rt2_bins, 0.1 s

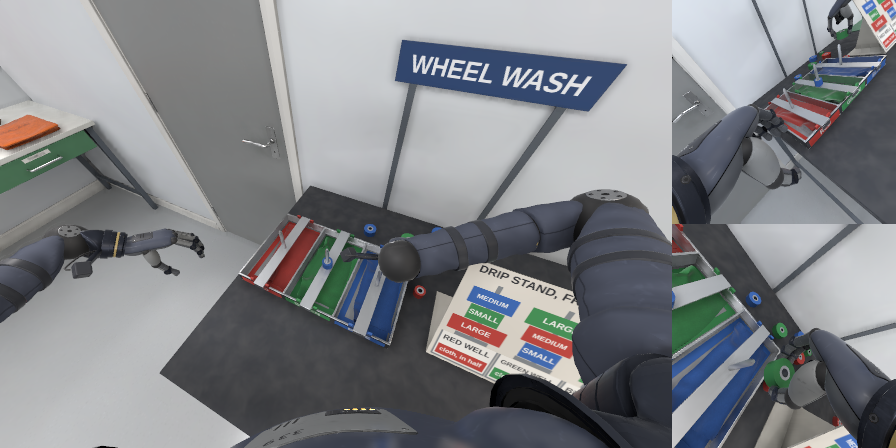R 407 -212 170, -8 -19 -98, 92 -39 0, 39, tips 15 18 124, 24 71 126, 6 72 125, -10 42 56, -22 42 51. L 504 342 166, -10 -34 -93, -50 83 -25, 60, tips 15 -9 124, 21 -84 125, 4 -84 125, -13 -84 122, -27 -86 109. Base. Head -8 50. Camera 127 -10 715, 64 -9 -77, -14 -99 0

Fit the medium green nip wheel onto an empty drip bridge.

0 131 135 128 128 128 128 190 128 128 128 128 128 128 128 128 128 128 128 128 128 128 128 128 128 128 128 128 128 97 128 128 128 128 128 128 128 128 128 128 128 128 128 128 128 128 128 128 128 128
